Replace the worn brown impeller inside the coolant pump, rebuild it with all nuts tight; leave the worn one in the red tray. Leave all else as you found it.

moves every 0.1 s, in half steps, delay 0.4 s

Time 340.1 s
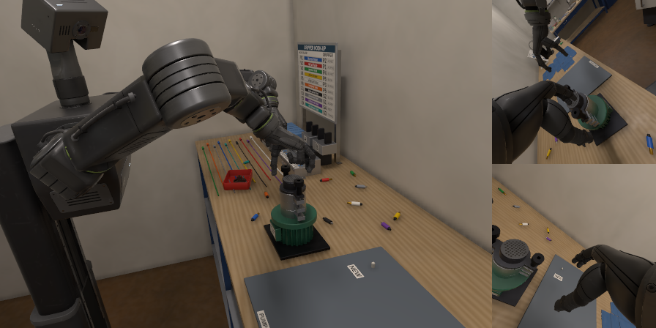C521 R520577431501600501600499508077t513495605i520585605m505584606r491534555l482533549e478513357 L511581487501600501474500597069t514501605i520419606m505420606r492466552l482467548e443535546

R489488474 L445466550500454500500r500500501l501500501
L446468547500456500500
L455474539500462500500
L467480527500472502500
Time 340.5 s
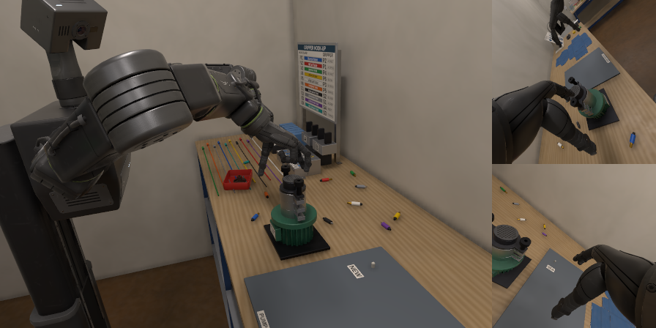C521 R514570416501600501599499511081t513490603i520587605m505589606r492534555l482533550e468515341 L502575496500600500449500586080t513510603i520411604m505410605r492466555l482467549e429531555

L480488514500484502500
L489492506
L496496501500498500500
hold
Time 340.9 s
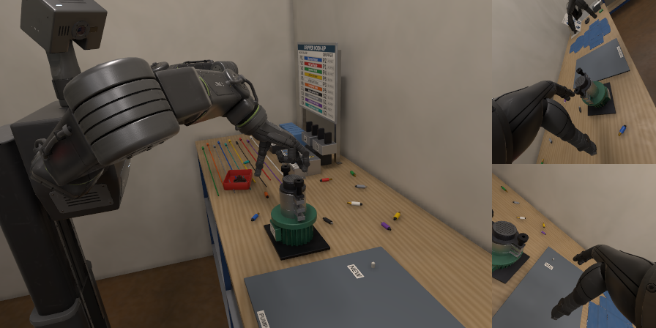C521 R513569413501600500599499512081t513490603i520587605m505589606r492534555l482533550e466516338 L494570504501600500429500570080t513510603i520411604m505410605r492466556l482467550e415530561

hold
hold
hold
hold
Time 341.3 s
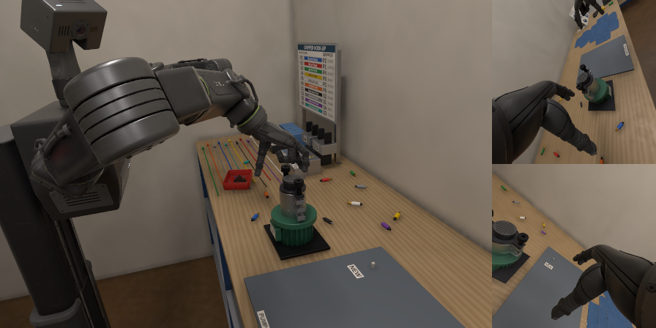C521 R513569413500600500599500512081t513490603i520587605m505589606r492534555l482533550e466516338 L492569506500600500424500565080t513510603i520411604m505410605r492466556l482467550e412530562

hold
hold
hold
hold
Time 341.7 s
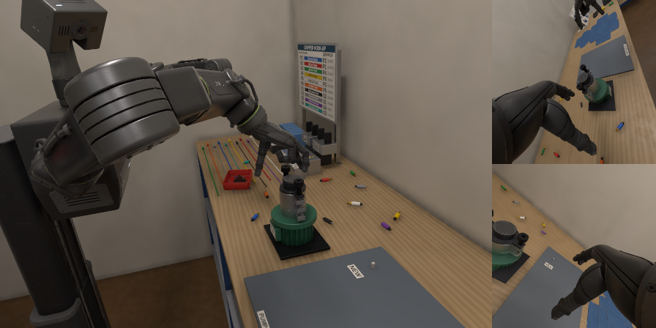C521 R513569413500600500599500512081t513490603i520587605m505589606r492534555l482533550e466516338 L492569506500600500424500565080t513510603i520411604m505410605r492466556l482467550e412530562

hold
hold
hold
hold
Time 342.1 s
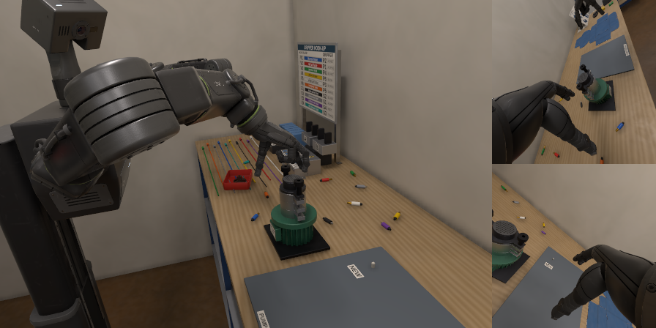C521 R513569413500600500599500512081t513490603i520587605m505589606r492534555l482533550e466516338 L492569506500600500424500565080t513510603i520411604m505410605r492466556l482467550e412530562

done
